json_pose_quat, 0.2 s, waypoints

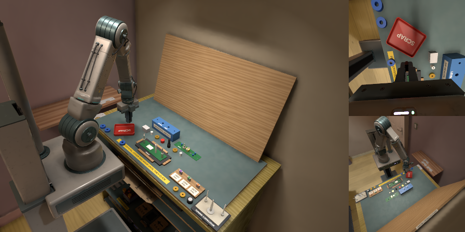R 394 182 943, 0 0 -100, 100 2 0, 7. Base. Camera -179 -739 1700, 59 58 -56, 73 -68 7
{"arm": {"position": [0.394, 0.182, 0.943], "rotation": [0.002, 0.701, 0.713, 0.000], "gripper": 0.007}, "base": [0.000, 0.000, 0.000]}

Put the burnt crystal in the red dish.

{"arm": {"position": [0.385, 0.232, 0.913], "rotation": [0.002, 0.697, 0.717, -0.001], "gripper": 0.000}}
